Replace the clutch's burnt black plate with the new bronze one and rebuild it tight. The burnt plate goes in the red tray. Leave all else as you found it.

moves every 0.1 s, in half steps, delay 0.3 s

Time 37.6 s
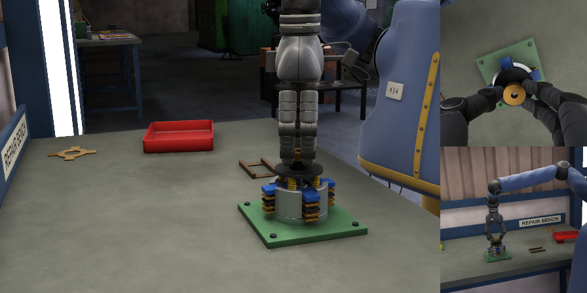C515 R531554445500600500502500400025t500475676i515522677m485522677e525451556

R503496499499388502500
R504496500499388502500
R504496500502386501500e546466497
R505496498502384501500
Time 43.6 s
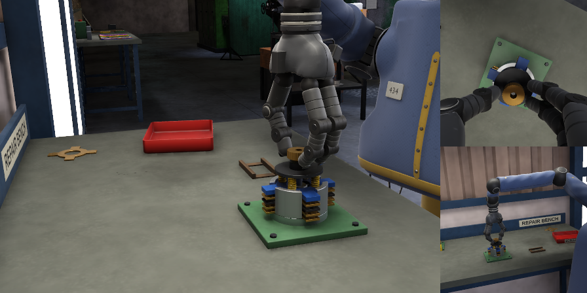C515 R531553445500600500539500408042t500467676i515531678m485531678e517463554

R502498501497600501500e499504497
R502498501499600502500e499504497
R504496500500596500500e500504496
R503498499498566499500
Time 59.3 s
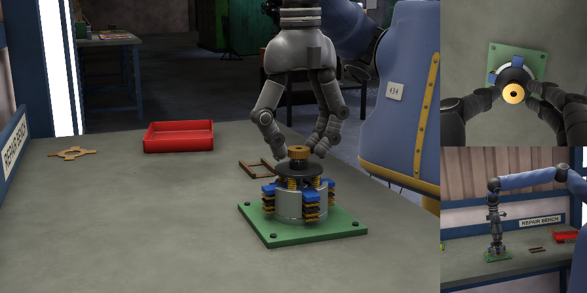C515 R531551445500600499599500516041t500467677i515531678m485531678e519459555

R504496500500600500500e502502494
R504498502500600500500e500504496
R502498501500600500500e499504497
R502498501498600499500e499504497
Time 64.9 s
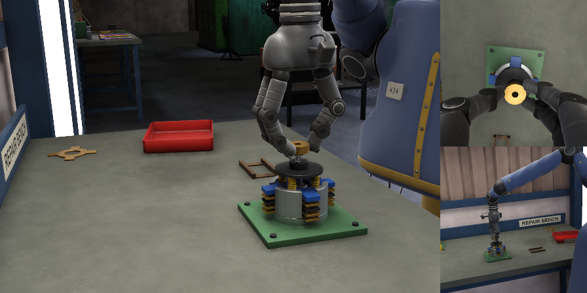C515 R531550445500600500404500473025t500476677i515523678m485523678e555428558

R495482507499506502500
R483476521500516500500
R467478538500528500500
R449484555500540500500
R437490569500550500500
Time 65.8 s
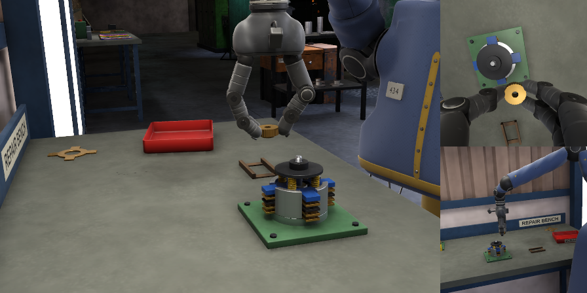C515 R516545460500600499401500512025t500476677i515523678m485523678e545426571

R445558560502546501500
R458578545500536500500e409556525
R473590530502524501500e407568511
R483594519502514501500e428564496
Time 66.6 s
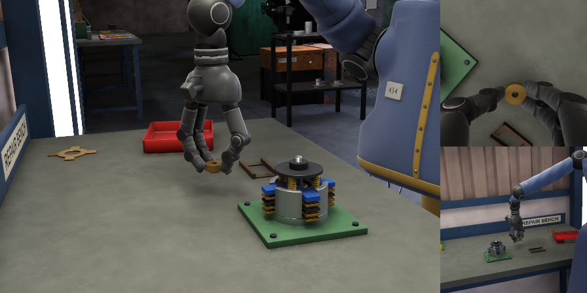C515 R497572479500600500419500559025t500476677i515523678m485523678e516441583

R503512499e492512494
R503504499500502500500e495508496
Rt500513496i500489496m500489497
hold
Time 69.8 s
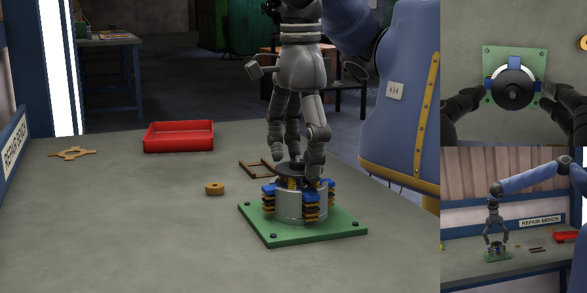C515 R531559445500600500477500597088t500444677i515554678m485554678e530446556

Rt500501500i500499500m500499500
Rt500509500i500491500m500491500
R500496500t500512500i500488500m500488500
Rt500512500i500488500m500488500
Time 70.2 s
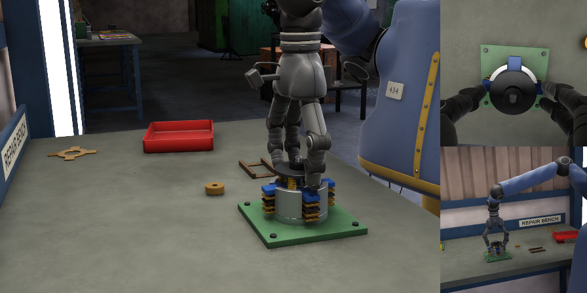C515 R531560445500600500477500597087t500445677i515554678m485554678e530446556

Rt500499500i500488500m500488500
R502498501t500502500i500500499m500499500
Rt500508499i500498499m500497499
R503496499t500515498i500497499m500496499
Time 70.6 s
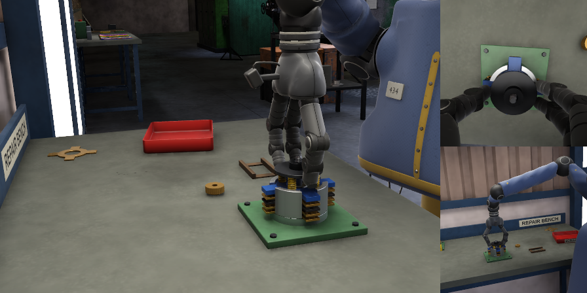C515 R531560445500600500477500597069t500452677i515543678m485543678e530446556

R503494499t500514498i500494499m500493499
R502488501t500514498i500491499m500490499
R501482503
R501476503
R504472502
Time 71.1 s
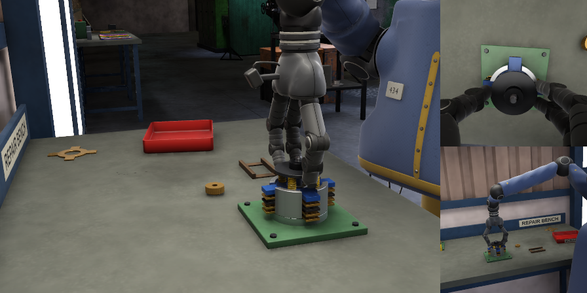C515 R531559445500600500476500597067t500454677i515543678m485544678e530446556

R504468502
R502470501
R500474500
R502478501
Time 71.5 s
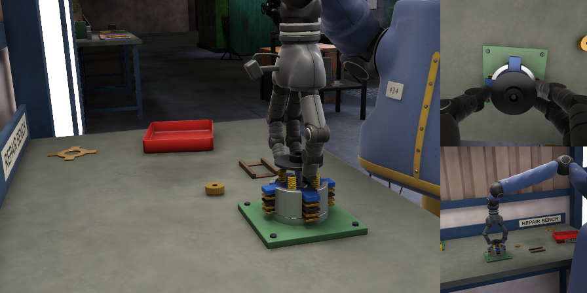C515 R531556445500600500477500597067t500454677i515543678m485543678e531445557

R504484502
hold
R502496501
hold
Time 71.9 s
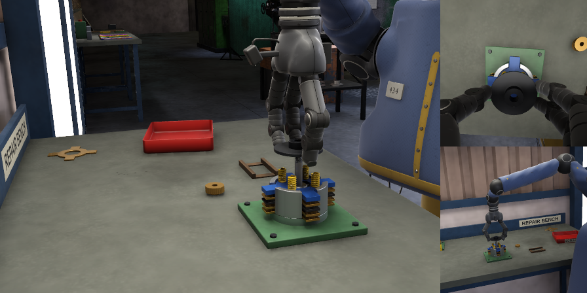C515 R531551445500600500476500597067t500454677i515543678m485543678e533442558

R500496500
R498488506
R489482515
R472480532
R455482546
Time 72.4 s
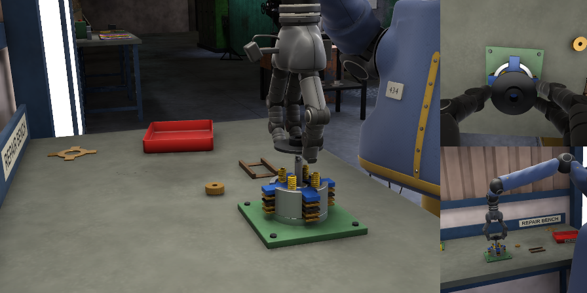C515 R530550445500600500476500597067t500454677i515543678m485543678e533442558

R442486563
R434490570
R430496575502500501500
R428504574
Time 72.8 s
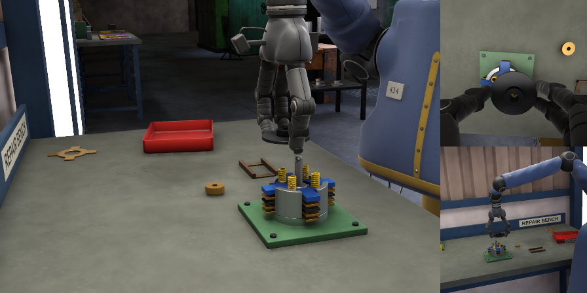C515 R525547451500600500477500597067t500454677i515543678m485543678e531440564

R434520570
R438538566
R450560553e456526534
R462578539e456536519
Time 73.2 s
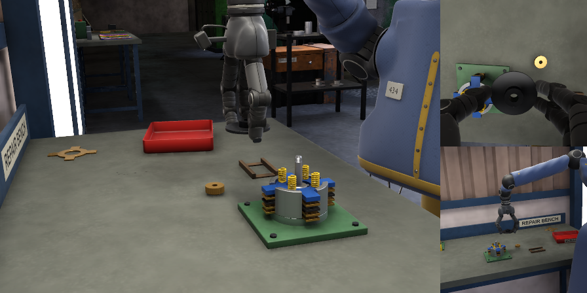C515 R508547468500600500476500597067t500454677i515543678m485544678e520438581

R479588524e457542504
R490584513e461544495
R498570506e470538490
R500550500e478530491
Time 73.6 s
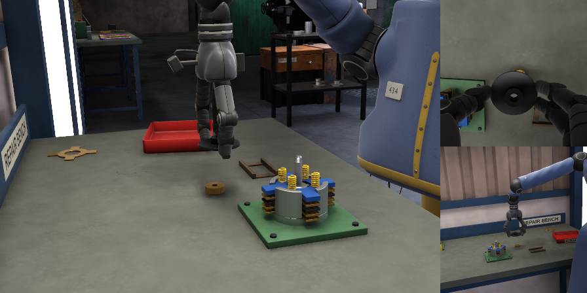C515 R497562478500600500477500597067t500454677i515543678m485544678e511445586

R503528499e486520492
R504518500e490516494
Re494510498
hold
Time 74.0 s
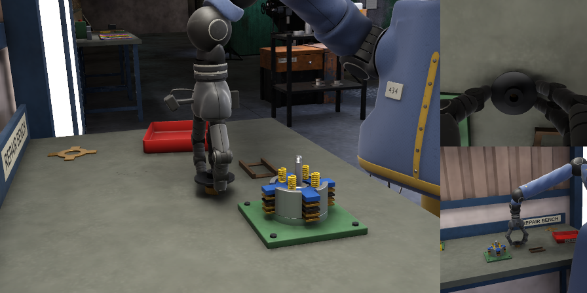C515 R496576479500600500477500597067t500454677i515543678m485544678e506450585

hold
hold
R503502499m500490498
Rt500504502i500499502m500498501
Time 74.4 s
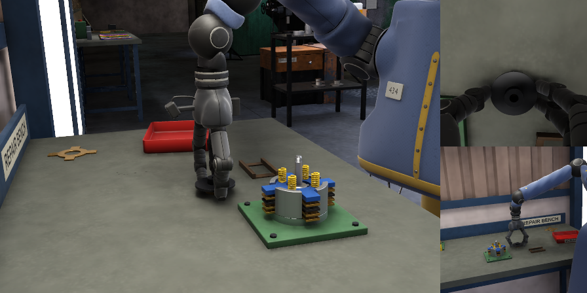C515 R496577479500600500477500597067t500454677i515543678m485544678e506451585

Rt500486505i500517504m500513503
Rt500465503i500531503m500533503
Rt500460499i500543498m500538500
Rt500471496
Rm500515497
Rt500494498i500506498m500510497
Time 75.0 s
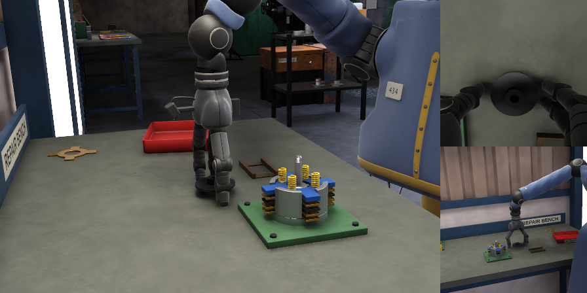C515 R496577479500600500477500597126t500424681i515572682m485572682e506451584

Rt500496498
R503494499t500502499i500497500m500498499
R502486501t500511499i500488500m500488500
R502474501t500513500i500488500m500488500
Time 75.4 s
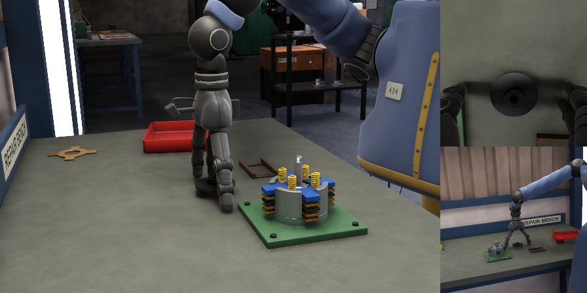C515 R496578479500600500477500597152t500410677i515590678m485589678e506451585

R503452499t500508500i500494500m500495500
R505432498t500501501i500501500
R510412491t500497500i500498500m500498500
R520402482t500500499e544458494
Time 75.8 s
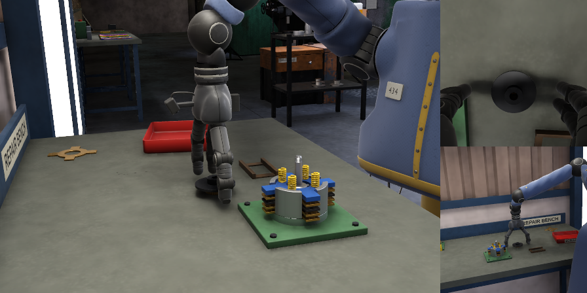C515 R496574479500600500477500597134t500421677i515578679m485577678e507450585

R536408465t500503499e550460477
R551424450t500505500i500498500m500497500e551470460
R563448435t500502500m500499500
R571468428t500503501i500498500m500498500
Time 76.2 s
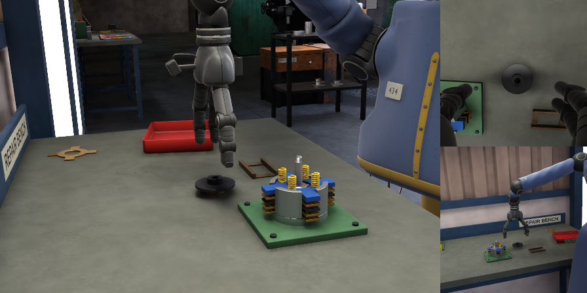C515 R499556477500600500477500597133t500421677i515576679m485576678e513442587

R576484425t500498500i500501500m500501500
R576494425t500499500i500501500
R576502425
R573508428
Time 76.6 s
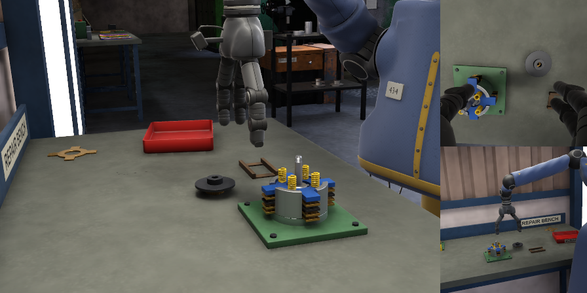C515 R512546463500600500477500597127t500425677i515574679m485574678e524438577

R558516444
R539528462
R520546482
R507562494
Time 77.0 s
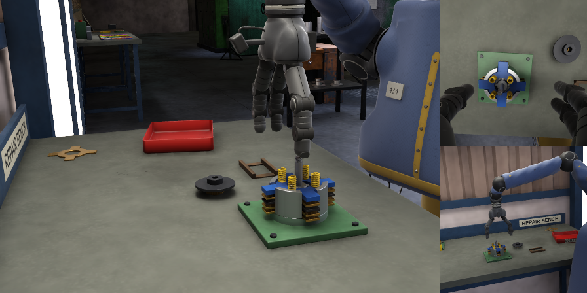C515 R528548447500600501477499597130t500423677i515575679m485575678e533441559

R502570501
R501570503
R502554501
R504534502
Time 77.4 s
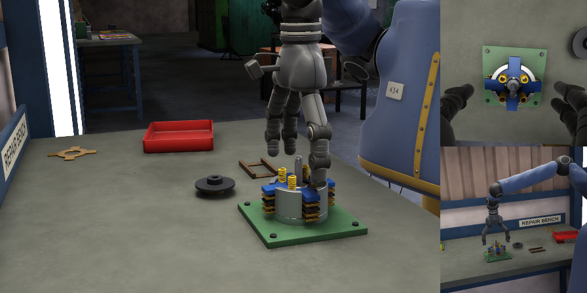C515 R531558445500600501477499597130t500423677i515575679m485575678e531445556

R504514502
hold
hold
R501498498
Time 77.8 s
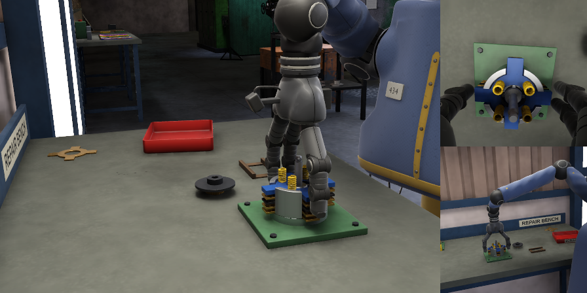C515 R531569445500600500477500597130t500423677i515575679m485575678e527451554

hold
R501500498
hold
R502498501
hold
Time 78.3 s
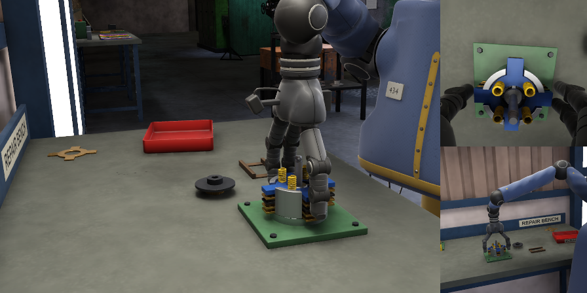C515 R531569445500600500477500597130t500423677i515575679m485575678e526452554

Rt500504500i500497500m500497500
Rt500512500i500489500m500489500
Rm500489500
Rt500508500i500489500m500489500
Rt500493500i500489500m500501500
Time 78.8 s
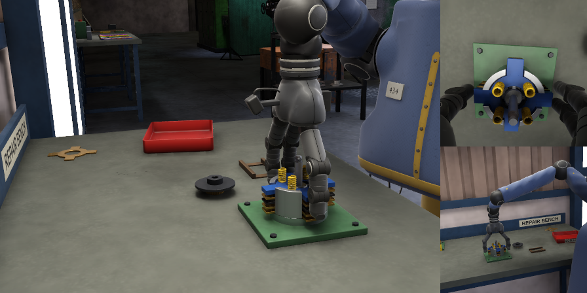C515 R530569445500600500477500597126t500426677i515574679m485573678e526452554

Rt500497500i500499500m500498500
Rt500504501i500498500m500496500
Rt500510501i500495501m500492501
Rt500508501
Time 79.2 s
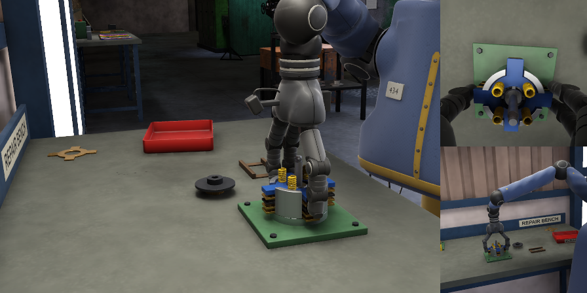C515 R530569445500600500477500597114t500428677i515564678m485566678e526452554

Rt500510500i500490500m500489500
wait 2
R503496499
R503494499t500510501
R503490499
R503486499e506494502
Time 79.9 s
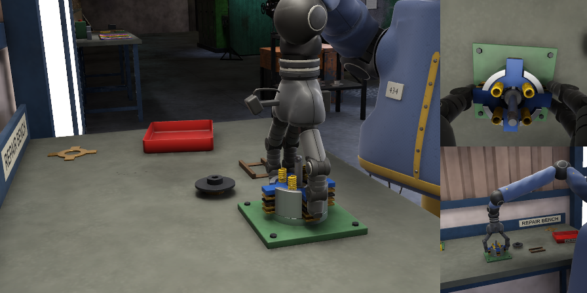C515 R530569445500600500476500597110t500431677i515563678m485564678e526452554

R503482499
R504480500
R503482499
R503486499
hold
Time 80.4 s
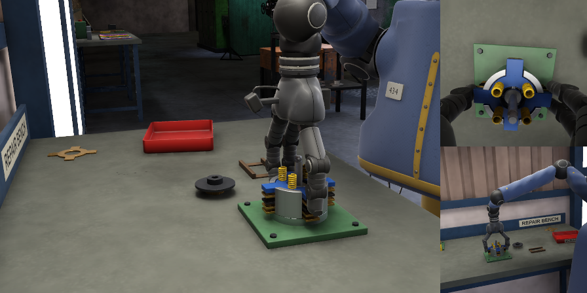C515 R530568445500600500476500597110t500431677i515563678m485564678e527451554

hold
R503482499
R503468499
R503446499
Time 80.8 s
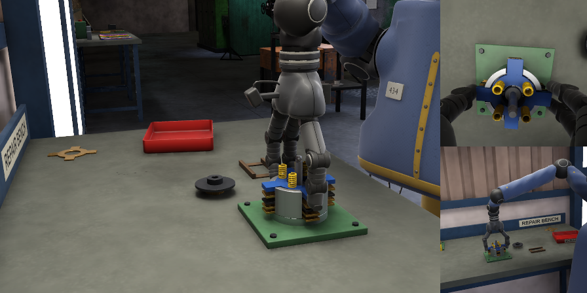C515 R530567445500600500476500597109t500432677i515563678m485564678e528450554

R504432500
R504426502
R501432509
R495452533
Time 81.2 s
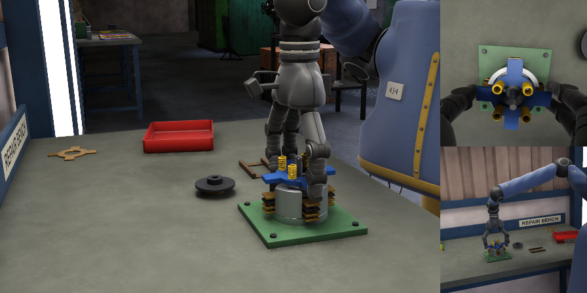C515 R530561445500600500476500597108t500432677i515562678m485563678e530447556

R491468559
R486480587
R485486604
R486490613e455478600
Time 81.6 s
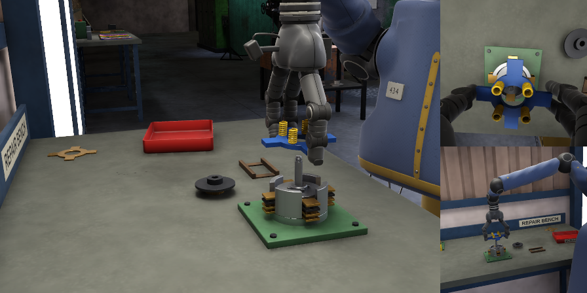C515 R530548449500600500477500597107t500432677i515561678m485563678e531440563

R486492613e458482602
R486496613e463488601
R485500611e466492598
R486508609e467496597
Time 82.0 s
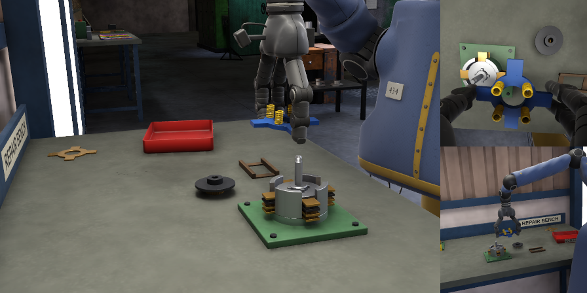C515 R527546467499600499477500597107t500432677i515560678m485562678e524436579

R486516607e466502594
R486534602503498499500e462514586
R486548592e461522573
R492564566e461530542
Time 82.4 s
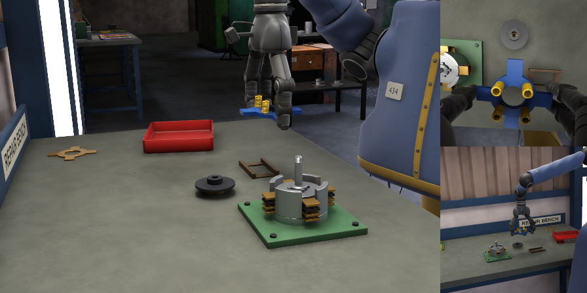C515 R523548494499600499476501597107t500432677i515560678m485562678e515434606

R497570538e463532515
R500558515e473528498
R503538503e482520492
R504514500e489512495
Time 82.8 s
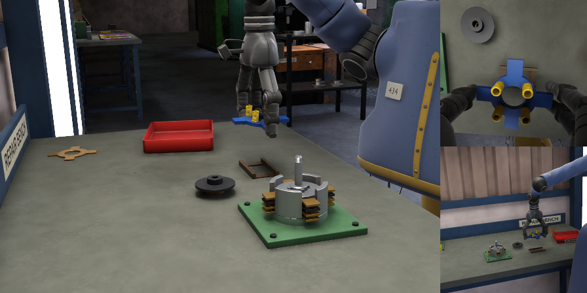C515 R520557510500600499476501597106t500432677i515560678m485562678e509437617

Rt500513500i500492500m500489500e496504500
hold
R503496499
hold
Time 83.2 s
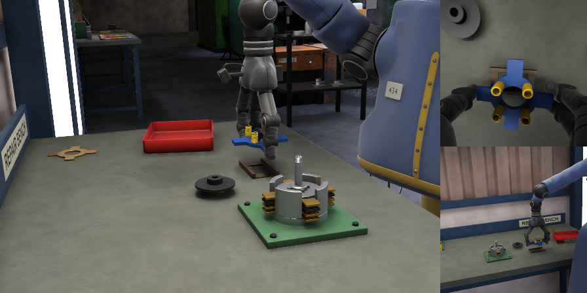C515 R520567512500600500476500597105t500433677i515559678m485561678e505442616

hold
hold
R503496497
hold
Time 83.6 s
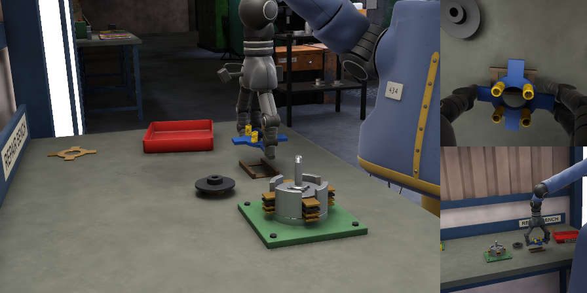C515 R520567512500600500476500597103t500434677i515558678m485560678e505442616

hold
hold
R500504500
R498514499500502500500
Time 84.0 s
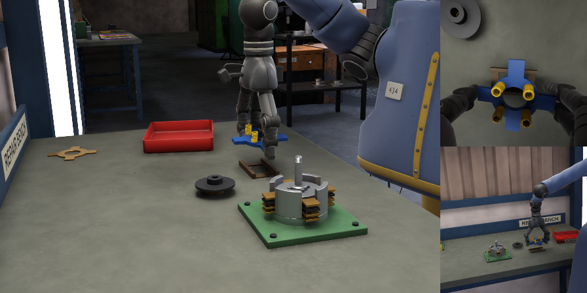C515 R520567512500600500476500597101t500435677i515557678m485559678e505442615

R496528498
R498536499
R500534500
R503524499
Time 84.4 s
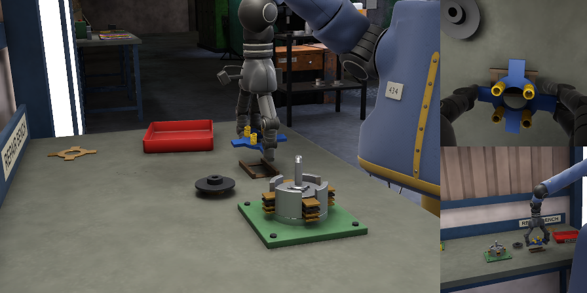C515 R519570512500600500476500597100t500435677i515557678m485558678e503444614

R503514499e493508495
R503510499e495506496
Re496504498
hold
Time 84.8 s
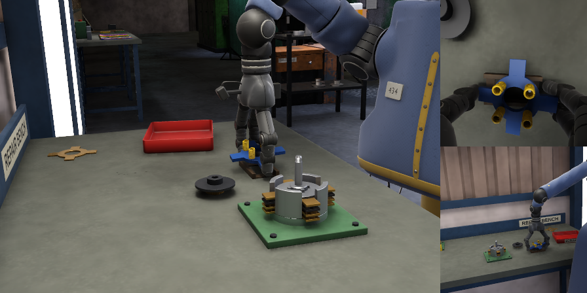C515 R518577512500600500477500597098t500436677i515556678m485557678e501447612

R503498499
hold
R503500499t500507500i500496500m500496500
Rt500502500i500499500m500499500
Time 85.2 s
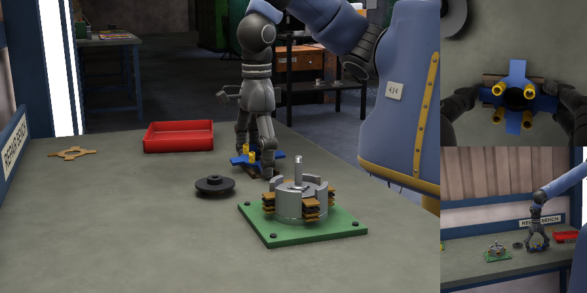C515 R518578512500600501477499597098t500436677i515556678m485557678e501447611

Rt500499500i500501500m500501500
Rt500498500i500502500m500502500
Rt500497500i500504500m500504500
Rt500496500i500505500m500505500
hold
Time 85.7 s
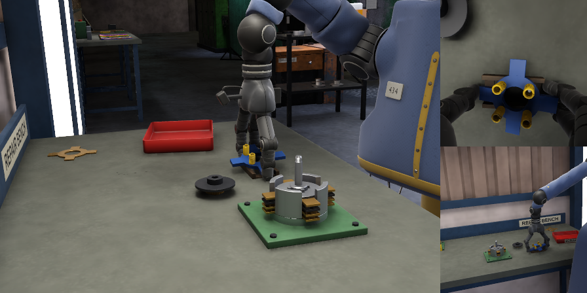C515 R518578512500600501477499597099t500435677i515557678m485557677e501447611

Rt500499500i500504500m500503500
Rt500502500
Ri500503501
Rm500500501
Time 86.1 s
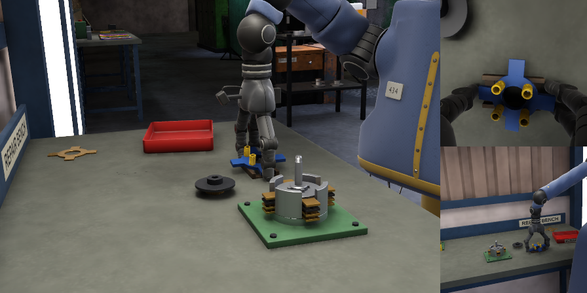C515 R518578512500600500477500597108t500431677i515560677m485562677e501447611

Rt500502500
Rt500502500
Rm500498500
Rt500502500m500497500
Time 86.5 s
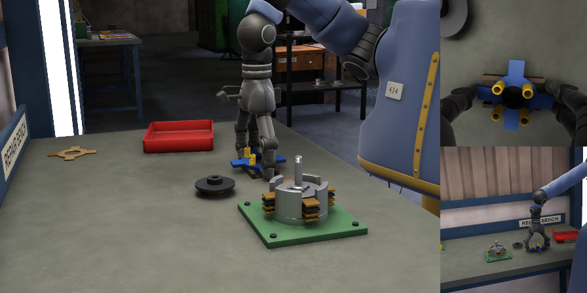C515 R518578512500600501476499597109t500432677i515562678m485564678e501447611

Rt500503500
Rm500496500
Rt500499500i500509500m500503500
Rt500490500i500518499m500512500
Rt500488500i500520499m500514500
Rt500491500i500515498m500511500
Rt500498500i500501500m500507500
